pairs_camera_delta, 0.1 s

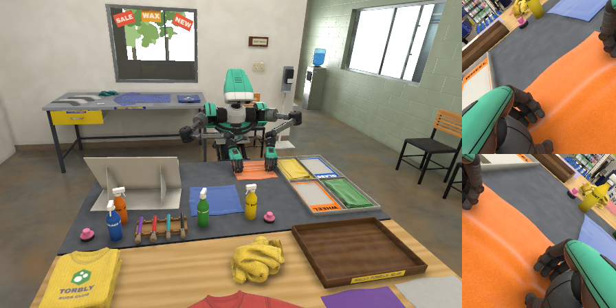R 48 97 1712, 4 92 39, 35 35 -87, 35, tips 15 24 123, 21 74 125, 4 73 125, -13 73 122, -28 75 109. L 230 90 1744, -11 92 37, -5 -38 92, 35, tips 15 -23 124, 21 -73 125, 4 -73 125, -13 -73 122, -28 -74 110. Base. Camera 806, 4 -91 -41

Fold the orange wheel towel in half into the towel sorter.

R: position x=-1 y=+5 z=+4 rotation rx=+0.3 ry=-0.2 rz=+0.2 grip=-4 thumb thumb_x=+0 thumb_y=+6 thumb_z=+0 index index_x=+0 index_y=-4 index_z=+0 middle middle_x=+0 middle_y=-2 middle_z=+0 ring ring_x=+0 ring_y=-5 ring_z=+0 little little_x=+0 little_y=-5 little_z=+0 | L: position x=+1 y=+5 z=+4 rotation rx=+0.6 ry=+0.0 rz=-0.1 grip=-19 thumb thumb_x=+1 thumb_y=-16 thumb_z=-4 index index_x=-1 index_y=+9 index_z=-2 middle middle_x=+0 middle_y=+5 middle_z=-2 ring ring_x=+0 ring_y=+5 ring_z=+0 little little_x=+0 little_y=+5 little_z=+0 | base forward=+0 left=+0 turn_left=+0.0
